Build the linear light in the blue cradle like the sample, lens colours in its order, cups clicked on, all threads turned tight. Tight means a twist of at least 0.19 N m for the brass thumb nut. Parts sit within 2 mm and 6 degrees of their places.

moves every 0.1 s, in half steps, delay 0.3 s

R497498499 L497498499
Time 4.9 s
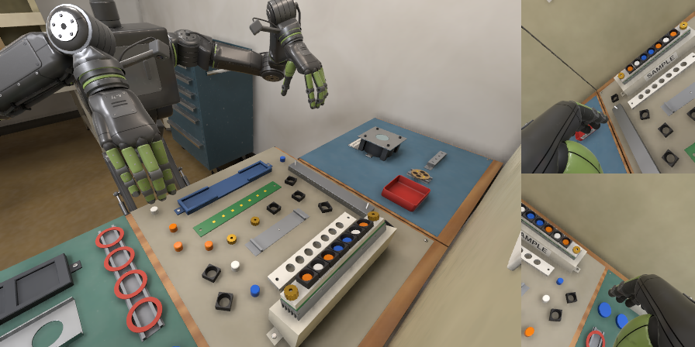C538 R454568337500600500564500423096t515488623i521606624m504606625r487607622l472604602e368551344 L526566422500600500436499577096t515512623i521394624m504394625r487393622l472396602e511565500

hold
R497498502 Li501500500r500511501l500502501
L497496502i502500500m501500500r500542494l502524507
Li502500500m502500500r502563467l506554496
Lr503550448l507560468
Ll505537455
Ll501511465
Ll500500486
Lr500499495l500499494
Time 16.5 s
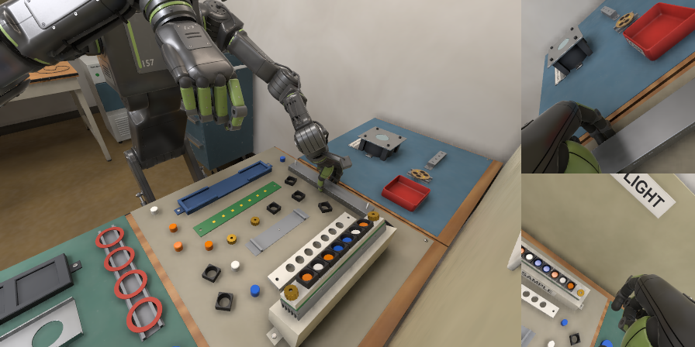C538 R484546339501600500566500425028t517517607i516577608m506543574r490540566l478539560e398529344 L553629403500600500424500435040t515480624i523425625m506425625r490460566l479461559e519570461

L492472504i498521494r500500497
L469458503500506500500m499520493r500500497l500500498
L445454503500514500500t504464486i498520494m500518493r500500497l500500498e511496515
L429464503500524500500t503467488i499518495m500517494l500499498e509502521
L430480506500532500500t502470490i499516496m500515495r500499498l500499498e505506522
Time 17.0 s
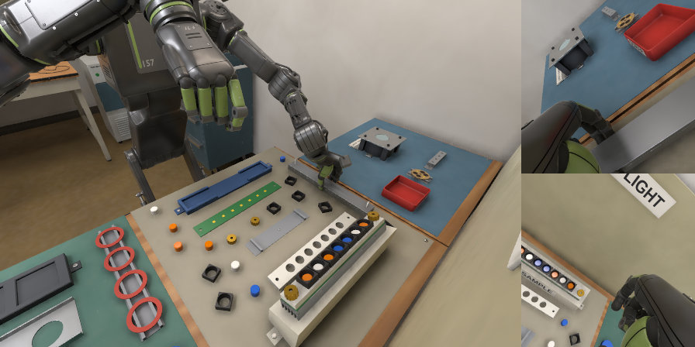C538 R484546339500600500566500425028t517517607i516577608m506543574r490540566l478539560e398529344 L553627403500600500424500435036t515477624i523427625m506427625r491460561l480461555e519570462

L434490504500536500500t502471491i499515497m499514496e503508521
L441494502500536500500t502473492i499514497m499513496r499499499l500499499e503506518
L443496502502538501500t502474492i499513497r499499499e503506515
L446494504502538501500t502475493m500512496l500499499e504502517
L448494506500536500500r500499499l500499499e506500515
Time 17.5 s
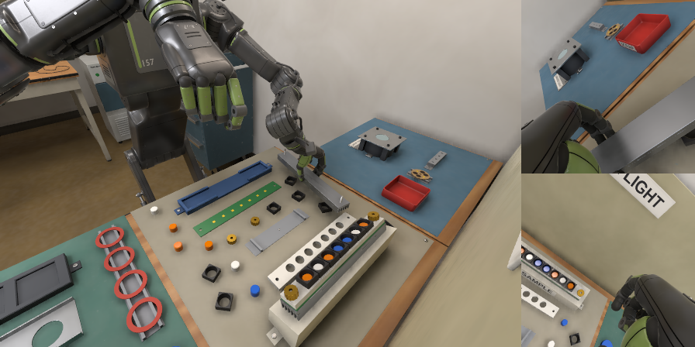C538 R484546339501600500566500425028t517517607i516577608m506543574r490540566l478539560e398529344 L537620403500600500411500454036t515478624i524427625m506427625r491459557l479460552e521571468

L448494503500536500500t502472492i498514497m500514496r500498499e505500512
L451496503500536500500e505500512
L452496504500536500500t503470490i498515496m499515495e505498512
L452494504500538500500e505496512
L451494503500538500500t502471491e505496510
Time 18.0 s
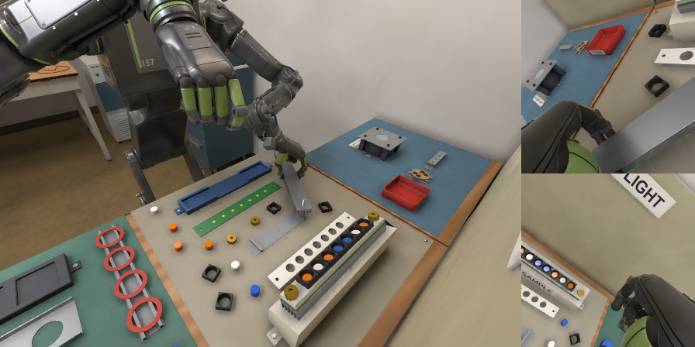C538 R484546339500600500566500425028t517517607i516577608m506543574r490540566l478539560e398529344 L522620404500600501401501488036t515478624i524427625m506427625r490458556l478458551e522572473

L451494503499536502500e505498507
L451494503499536502500t502470490e505498507
L451494503500536500500e505496504
L449494504500536500500e503494503
L448494506500536500500
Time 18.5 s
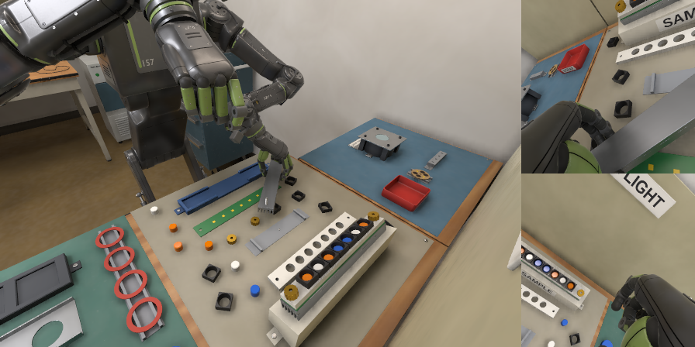C538 R484546339500600500566500425028t517517607i516577608m506543574r490540566l478539560e398529344 L510620404501600500402500522036t515478624i523427625m506427625r490457556l478458551e524572476

L446494504500536500500
L441494502500538500500
L436494504500538500500
L429496503499536502500
L426500503499530502500e488508477
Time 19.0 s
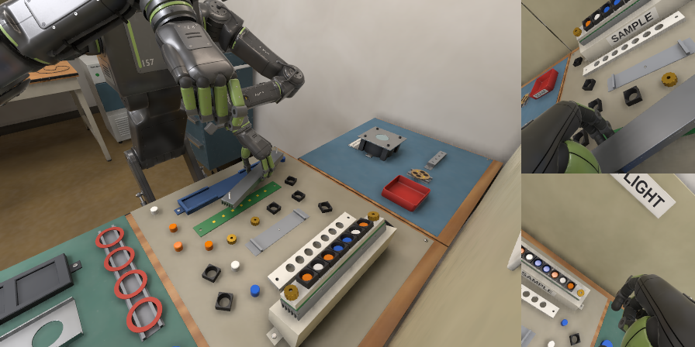C538 R484546339500600500566500425028t517517607i516577608m506543574r490540566l478539560e398529344 L496620405501600500416501554036t515478624i523427625m506427625r490457556l478458551e524571477

L435506505500518500500e482512472
L452512504e480518478
L475508502e486512488
hold
hold
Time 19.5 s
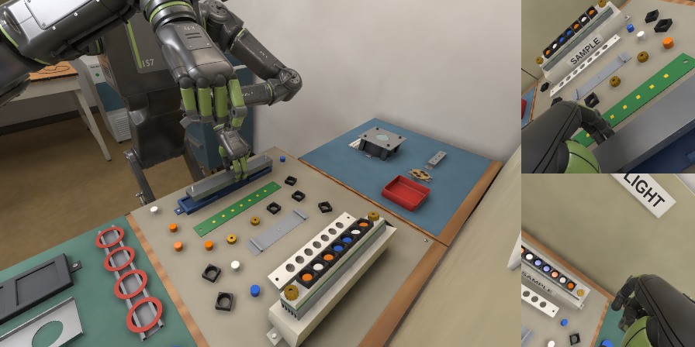C538 R484546339500600500566500425028t517517607i516577608m506543574r490540566l478539560e398529344 L478621405501600500435501576036t515478624i523427625m506427625r490457556l478458551e521574472

L500496503
hold
hold
L500500497503500500500
L501504496506502500500
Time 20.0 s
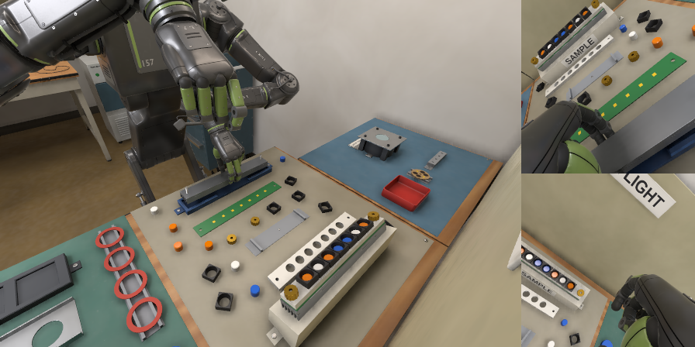C538 R484546339501600500566500425028t517517607i516577608m506543574r490540566l478539560e398529344 L475623405501600500435500576036t515478624i523427625m506427625r490457556l478458551e519576471

L501504496
L500506500
L499508502
L499510502
L499504502
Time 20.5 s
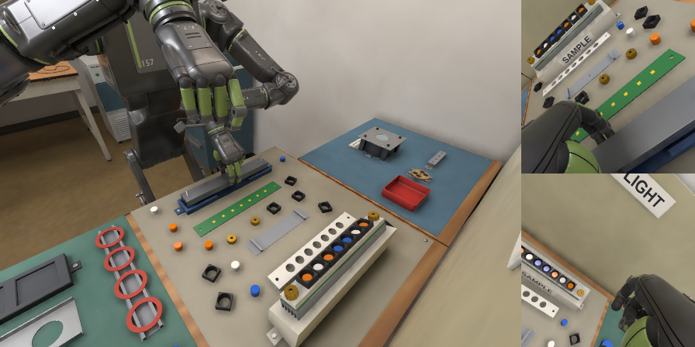C538 R484546339501600500566500425028t517517607i516577608m506543574r490540566l478539560e398529344 L475624404501600503435499576036t515478624i523427625m506427625r490457556l478458551e519576470

hold
hold
L500500503
hold
L500494503
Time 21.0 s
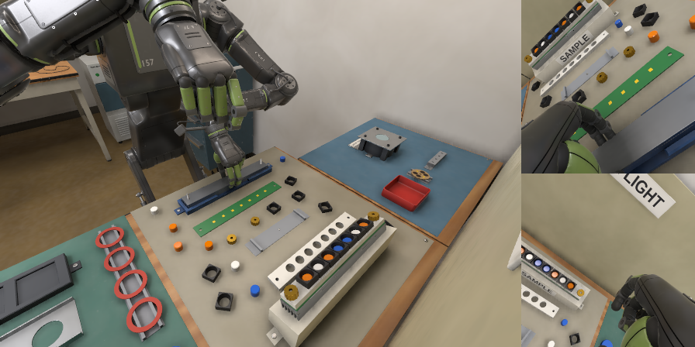C538 R484546339501600500566500425028t517517607i516577608m506543574r490540566l478539560e398529344 L475626404501600502435499576036t515478624i523427625m506427625r490457556l478458551e519576470

L499490502
L500492500
L501496498
L502512504t503474491i499513497m500512496
L502520504t503476493i500510499m500511497
L502520504t502479494i500508499m500509498
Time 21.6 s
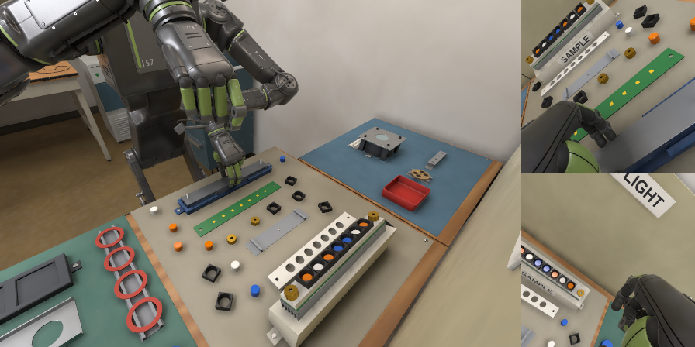C538 R484546339501600500566500425028t517517607i516577608m506543574r490540566l478539560e398529344 L475624404501600502435499576028t515473623i523431624m506430624r490457556l478458551e519576470

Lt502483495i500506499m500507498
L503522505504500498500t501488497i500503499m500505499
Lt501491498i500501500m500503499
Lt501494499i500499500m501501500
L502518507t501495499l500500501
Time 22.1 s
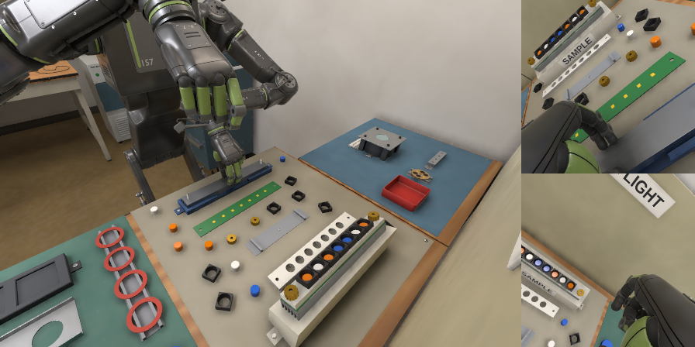C538 R483546339501600500566500425028t517517607i516577608m506543574r490540566l478539560e398529345 L475624403501600501435500576027t515474624i523433624m506431624r490457556l478458551e519576470

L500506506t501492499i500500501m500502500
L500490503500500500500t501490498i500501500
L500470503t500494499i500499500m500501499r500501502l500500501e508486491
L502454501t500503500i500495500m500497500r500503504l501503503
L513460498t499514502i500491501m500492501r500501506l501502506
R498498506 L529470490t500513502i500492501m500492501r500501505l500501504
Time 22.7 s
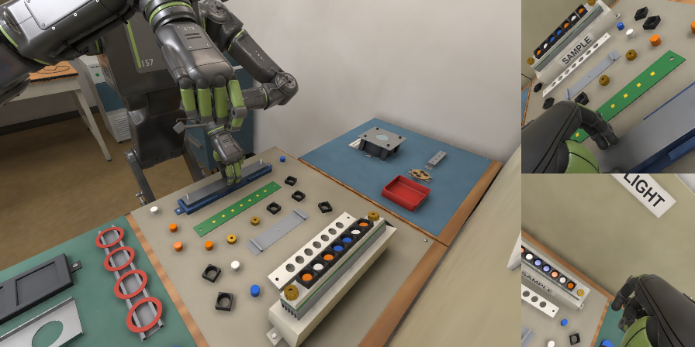C538 R484546339500600500566500425028t517517607i516577608m506543574r490540566l478539560e398530345 L475623404501600503435499576027t515473624i523433625m506431625r490457556l478458551e519576470

R500514513 L558480484l500500502
R502536523 L584482474t500503500r500500502l500500502
R505562538 L597484469r500500502e535458533
R506580549 L597486469r500500502e531460529
R503590555 L598488468498498499500r500500502l501500501e525466526
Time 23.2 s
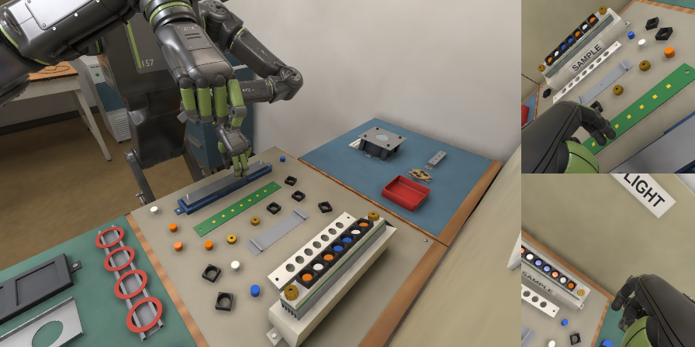C538 R484547340501600500566499425028t517517607i516577608m506543574r490540566l478539560e398530344 L482615401501600502435499576042t515482625i523424625m506424625r490459563l478460557e523570470

R503590555 L597490469497498500500l501500501e518472523
R503590555500498500500 L597490469e516474519
R503590555 L597492469r500501501e512478510
R503590555 L597494469e509482502
R504588554 L590498471e505486497
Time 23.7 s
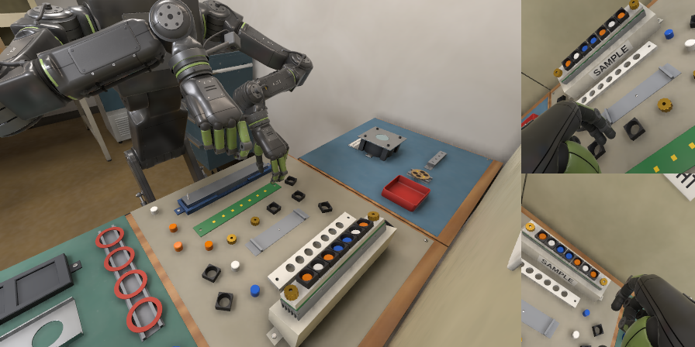C538 R485569352501600500566499424028t517517607i516577608m506543574r490540566l478539560e398541346 L509612393500600502434499575044t515482624i523424625m506423625r490459565l479461559e531560478

R504590554 L569504477e502492494
R503590555498498499500 L543508486
R502590554 L518506494
R502590554 L504500498
R501590551 L497498500498500499500
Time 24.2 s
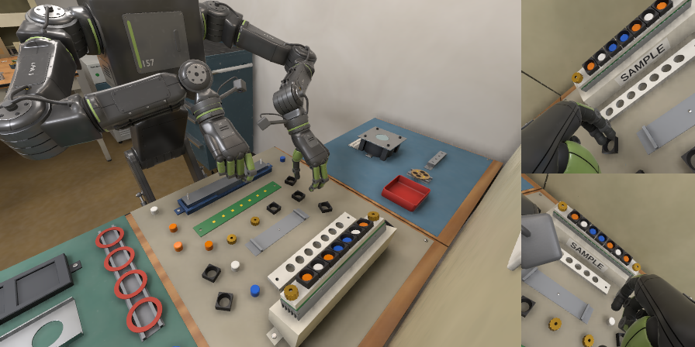C538 R487594367500600500566500425028t517517607i516577608m506543574r490540566l478539560e401555350 L533612385500600502434499575044t515482624i523424625m506423625r490460566l479460559e533556479

R502586547e518530525
R502570535e516518519
R502548520e512506510
R498524509e506500502
hold
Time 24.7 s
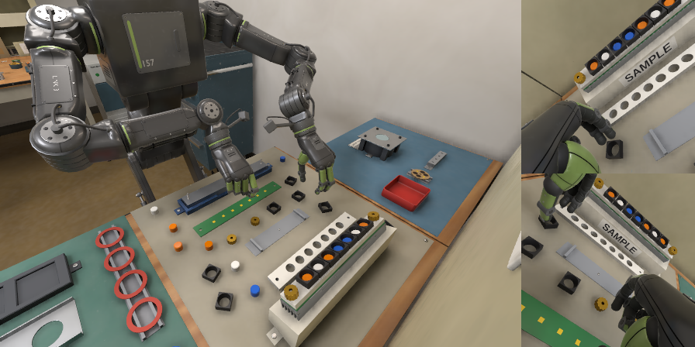C538 R488619380501600499567499426028t517517607i516577608m506543574r490540566l478539560e405567358 L536612384500600501434500576044t515482624i523424625m506423625r490460566l479460559e533556478

R497498500
hold
hold
Lt515495501i501489500m500496501r500500501
Lt541473493i502467495m500479503r500502514l500501506
Lt552451477i503446482m499455498r496476546l497494529
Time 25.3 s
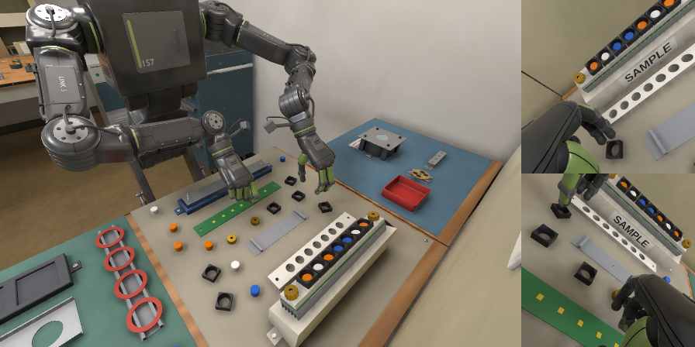C538 R488626383501600499567499425028t517517607i516577608m506543574r490540566l478539560e407568359 L536613384500600501434500576044t515482624i523424625m506423625r490460566l479460559e533556478

Lt535436461i502452477m499441485r493425547l487460544
Lt497436455i501471481m498453480r493396511l477426524
Lt485459470i500489490l483428497
Lt490485488i500493493m499490491r500474487l496458483
Lt497499501i501500500m500502502r500499499l502491493
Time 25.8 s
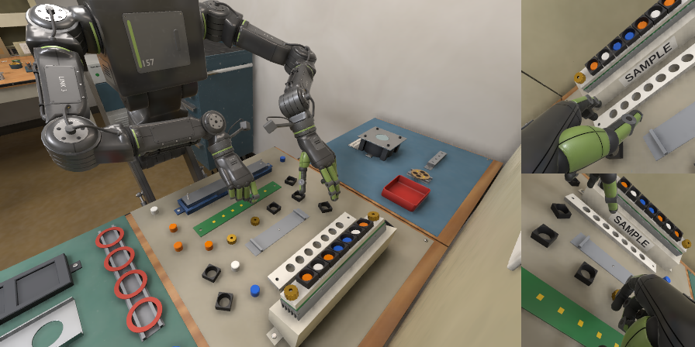C538 R488626383501600499567499425028t517517607i516577608m506543574r490540566l478539560e407568359 L536613384500600501434500575043t573425595i526367607m505368619r484412621l468440601e533556478

Lt497508510i502508507m500549519r501529517l502505504
Lt489514516i502521517m501597498r505578508l507543515
Lt480519515i501526518m501594456r507596467l516575492
Lt478514508m500553442r505566443l516568460
Lt485509503i500511506r502521450l516532452
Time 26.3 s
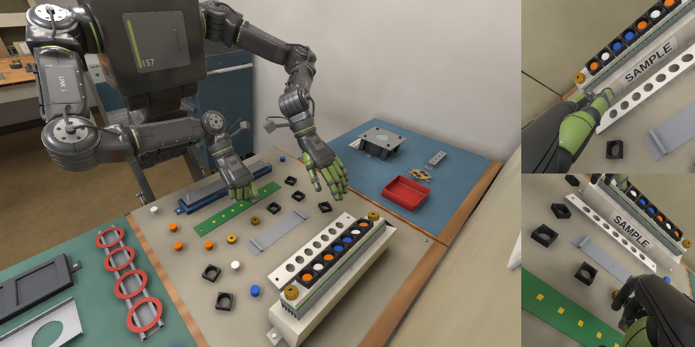C538 R488626383501600499567499425028t517517607i516577608m506543574r490540566l478539560e407568359 L536613384500600501434500576013t556402582i528365605m504384625r484379615l461388594e533556478

Lt494504500i500505502l504503471
Lt499503501m500500493l500500493
R497500500 Lm500499495r500499497l500500497
R497510500 Lt500502501
R498522499e506496500
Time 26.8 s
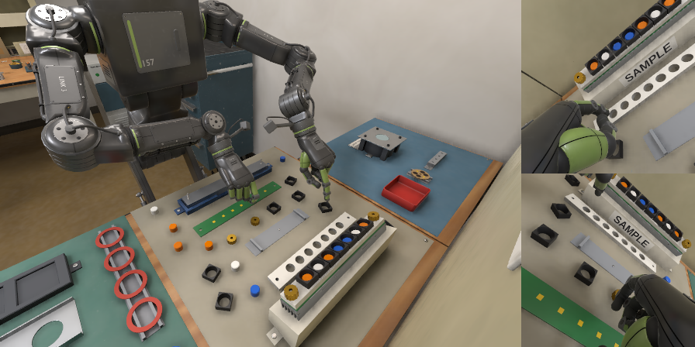C538 R488626383501600499567499425028t517517607i516577608m506543574r490540566l478539560e407568359 L536613384500600501434500575000t532420593i529389621m505461568r490463561l478463556e533556478

R498530499e510490498
R498532499502500501500e507496501
R497526500
R497516500
R497506500
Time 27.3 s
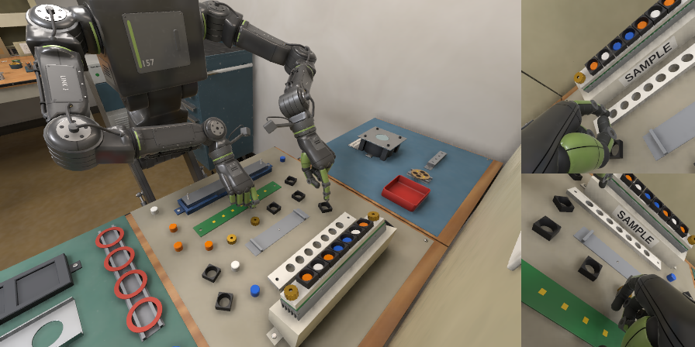C538 R488631383501600499567499426028t517517607i516577608m506543574r490540566l478539560e408567359 L536613384500600501434500576000t533422595i529390621m505460564r490462559l478463554e533556478

R499502502
Rt500505500i500494500
Rt501512500i501488501
R497502500
Rt500501499i500500499m500500499
R496504502500500500500t500503498i500499498m500500497r500500498l501500498
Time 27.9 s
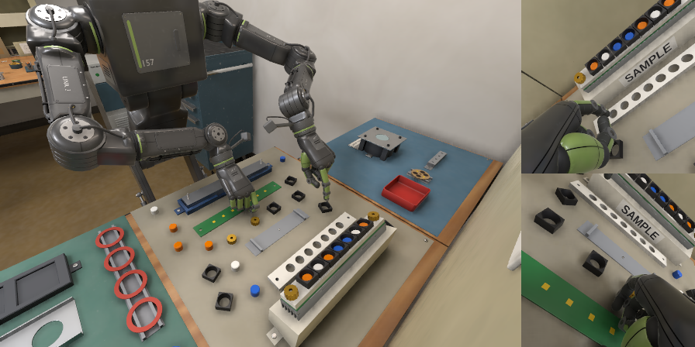C538 R488634383500600500567500426027t516518607i516576607m506543574r490540566l478539560e408568360 L536613384500600501434500576000t533422595i529390621m505460564r490462559l478463554e533556478

Rt500502498r500500497
R497500500t500504499i500496499m500500497r500500497l501500497
R497490500m500500497r500500497
R497474500
R497444500t500505499m500500498r500501498l500501498
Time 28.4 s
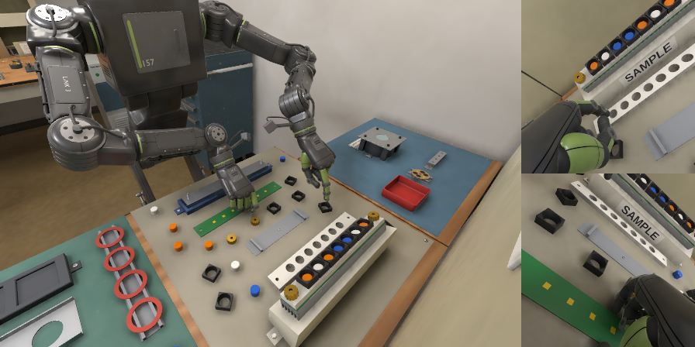C538 R488634383501600500567499426022t517521606i517573607m506543572r490540564l479539558e408568360 L536613384500600501434500576000t533422595i529390621m505460564r490462559l478463554e533556478

R495422506t500506499i501495499m500500498
R482426534500502500500
R466442565t500507498i501493498m500500497r499501498l500501498e518482500
R456460583500502500500e536472504
R453476586500502500500t501508498i501491497m500501498r500501497l500500498e543474511
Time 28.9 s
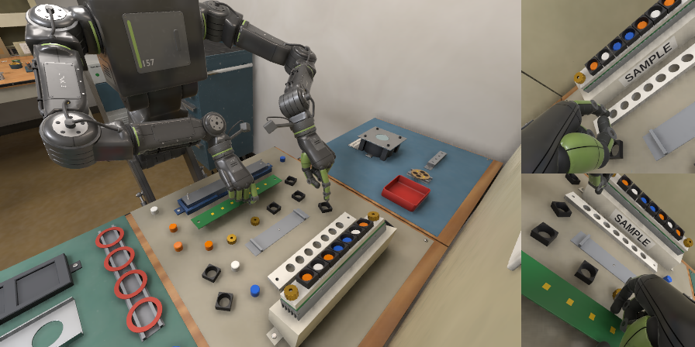C538 R488624383501600500567499426022t516521607i517573607m506544568r490541561l479540555e408564357 L536613384500600501434500576000t533422595i529390621m505460564r490462559l478463554e533556478

R463498568m500501498l500500498e533496517
R474512546
R486512520t500509497m500501498r500501498l500501499
hold
hold
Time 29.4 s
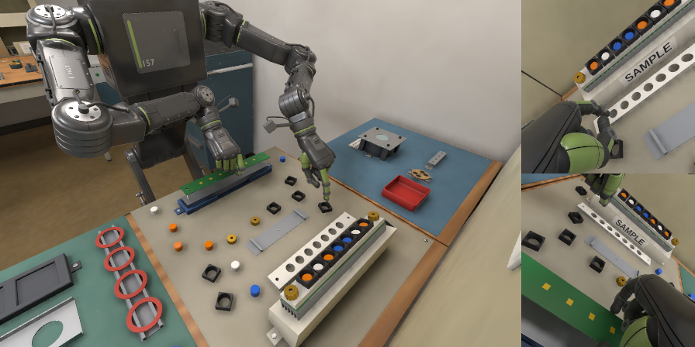C538 R478616402501600500566499424022t517521607i517572608m506544565r490542558l478541552e416559359 L536613384500600501434500575000t533422595i529390621m505460564r490462559l478463554e533556478

hold
R497504503503500497500
R497510503504498495500
R497512503
R497512500
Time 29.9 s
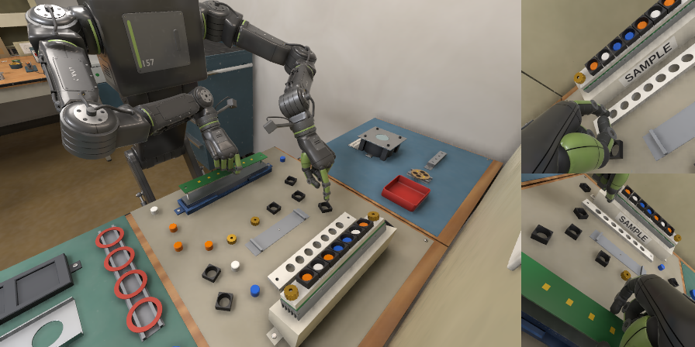C538 R476618405501600500565500424022t517521607i517572608m506545563r490543556l478542551e417561360 L536613384500600501434500576000t533422595i529390621m505460564r490462559l478463554e533556478

R497514500
R497514500
hold
R497500500
hold
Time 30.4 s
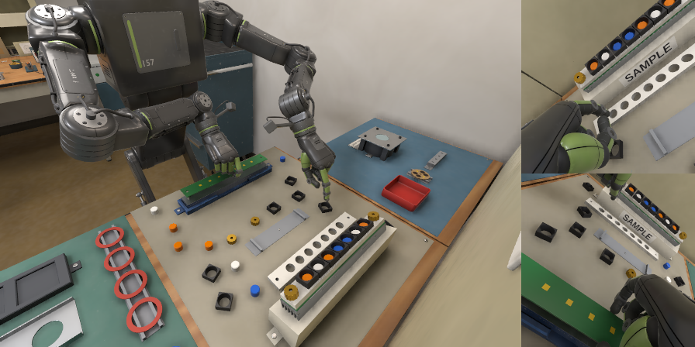C538 R476621405503600502566500425022t517521607i517572608m506545563r490543556l478542551e415563361 L536613384500600501434500576000t533422595i529390621m505460564r490462559l478463554e533556478

hold
hold
hold
hold
R496498499
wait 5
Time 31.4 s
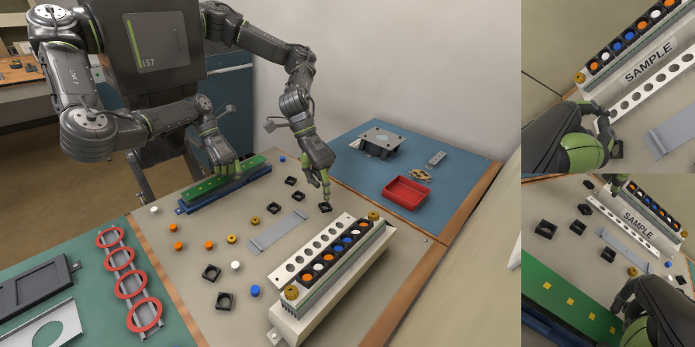C538 R476623405503600502566500425022t517521607i517572608m506545563r490543556l478542551e415563361 L536613384500600501434500576000t533422595i529390621m505460564r490462559l478463554e533556478

R499500502499500502500
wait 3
R497506500499500502500
R497512500497500503500
R499514502496500502500
R499514502496500502500
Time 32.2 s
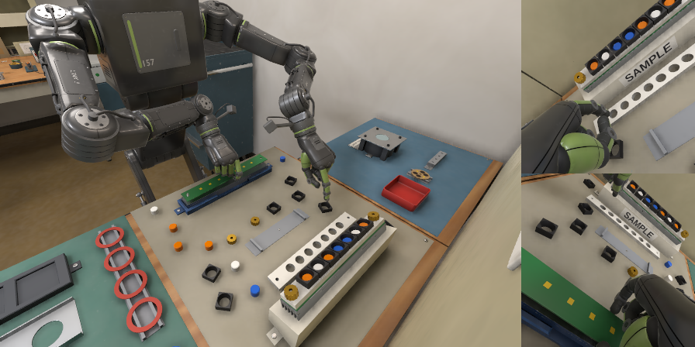C538 R476623405502600501566500425022t517521607i517572608m506545563r490543556l478542551e415563361 L536613384500600501434500576000t533422595i529390621m505460564r490462559l478463554e533556478

hold
hold
hold
R497498500499500502500 L494492485
R498498499500500503500t500507498i501493498 L493490465
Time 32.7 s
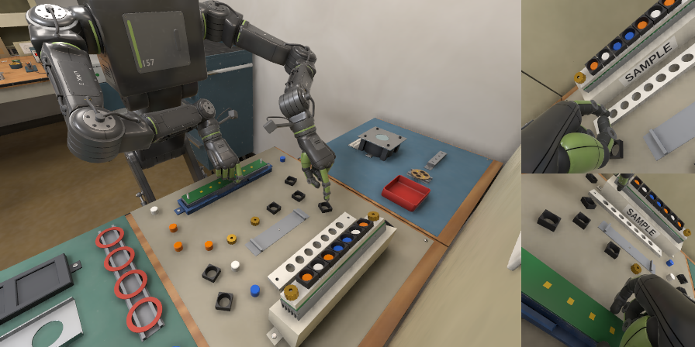C538 R476627405500600499566499425022t517521607i517572608m506545563r490543556l478542551e417565363 L536613384500600501434500576000t533422595i529390621m505460564r490462559l478463554e533556478

R498500499t500502499i500498499 L489500436
Rt500499500i500501500 L486514415500498500500
Rt499497500i500503500 L484526405
R496496499t499495500i499505500 L484530411498498499500
R489486488m500499503r500499502l500499502 L487530434
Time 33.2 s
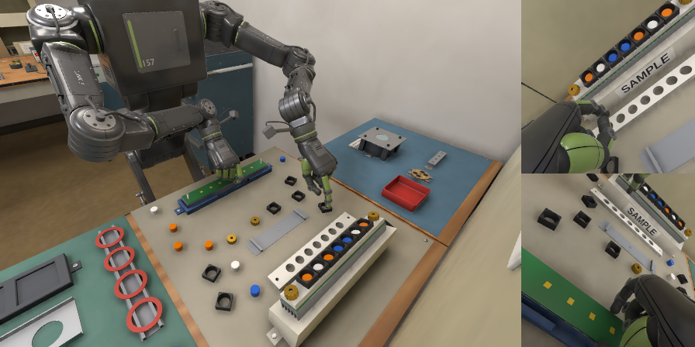C538 R476627405498600499566500425022t517521607i517572608m506545563r490543556l478542551e417564363 L535613374500600501434499575000t533422595i529390621m505460564r490462559l478463554e531556471

R480476470500498500500t500498500m500498507r500499504 L491524461
R470470443500492500500m500498507r500497505l501498505e459444450 L496514483
R458468423501488498500m500500507r500499506l500499504e434428436
R453468410501484498500l500500503 L499500502
R448472409501482498500m500500503r500501503l500500502
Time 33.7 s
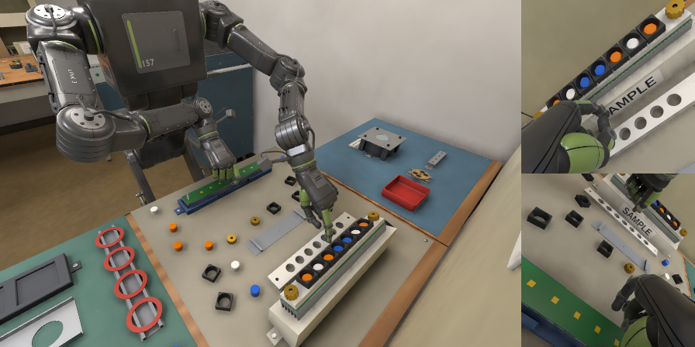C538 R474624400498600499567500426029t516517607i516577608m506544568r490541559l478541553e414562360 L533620356500600501433499575000t533422595i529390621m505460564r490462559l478463554e520560451

R450472408501480498500r500500502
R451472409501480498500m500500501r500500502l500500501e379452473
R451472409501482498500l500500501e378458486
R450474408501482498500l501499502
R451478409500484500500
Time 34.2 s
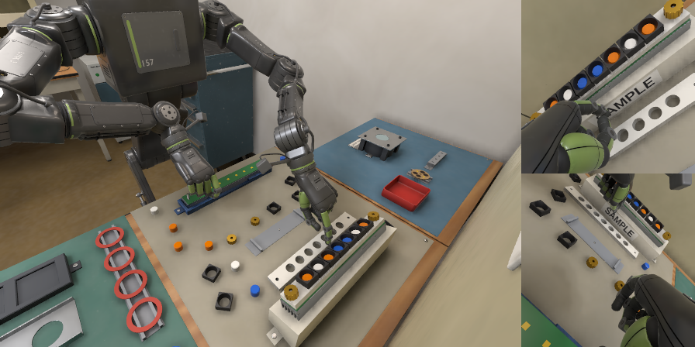C538 R462616375500600499578500438029t516517607i516577608m506543574r490540565l478540558e390545344 L532621356500600501433500575000t533422595i529390621m505460564r490462559l478463554e519560451

R456482413500486500500
R465492433500490500500
R475500455
R488502480
R498500496500500500500
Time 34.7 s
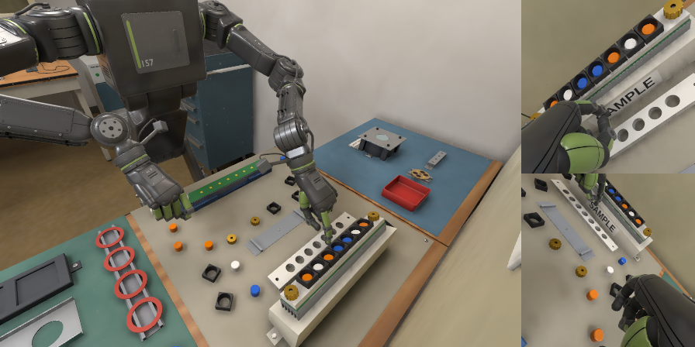C538 R449611351501600500587499450029t516517607i516577608m506544574r490540566l479539560e361534344 L532621356500600501433500575000t533422595i529390621m505460564r490462559l478463554e519560451

hold
R500498503
hold
hold
R502496504
R503496505 L502498504
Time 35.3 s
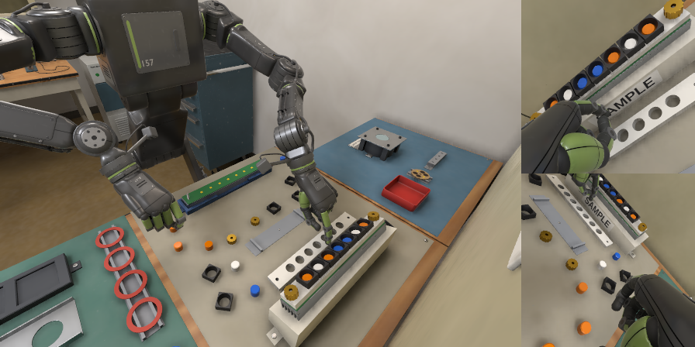C538 R447612346501600500587500451029t516517607i516577608m506544574r490540566l479539560e356532345 L532621356500600501433500575000t533422595i529390621m505460564r490462559l478463554e519560451

hold
hold
hold
L502508501
L504518501
L503522500
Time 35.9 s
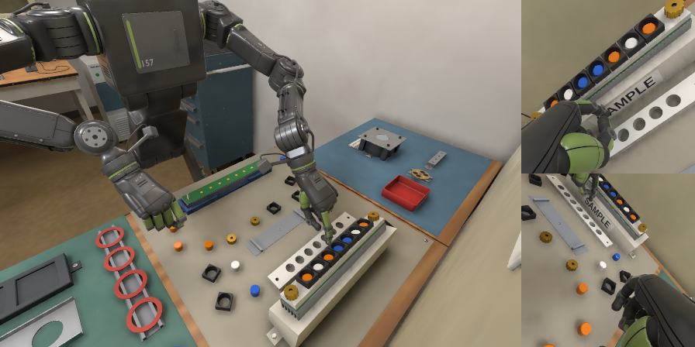C538 R447611346501600500587500451029t516517607i516577608m506544574r490540566l479539560e356532345 L533621356500600501433500575000t533422595i529390621m505460564r490462559l478463554e519560451

L502522501e492502491
L500524503
L500524503
L499522502
L499514504
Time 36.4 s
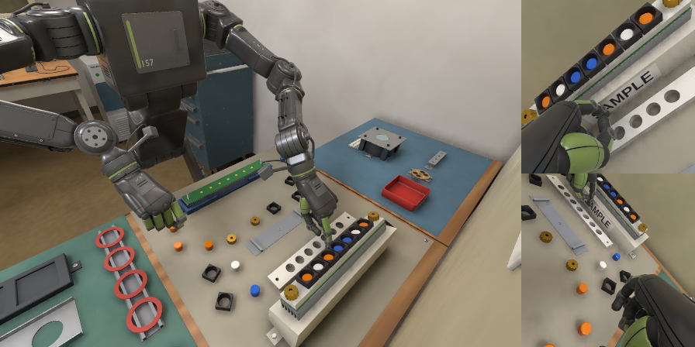C538 R447611346501600500587500451029t516517607i516577608m506544574r490540566l479539560e356532345 L533626356500600501433500575000t533422595i529390621m505460564r490462559l478463554e517562450

L494506510
L489500517
L486496520
L486496520
L486498520i500501501
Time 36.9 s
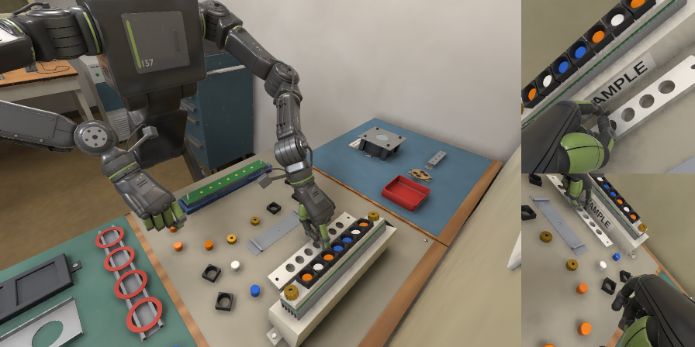C538 R447611346501600500587500451029t516517607i516577608m506544574r490540566l479539560e356532345 L533631356500600501433500575000t533422595i529390621m505460564r490462559l478463554e516564450

L487498518
L494492510i500502501
L499486504i500502501
L502474501
L500466500i500501500
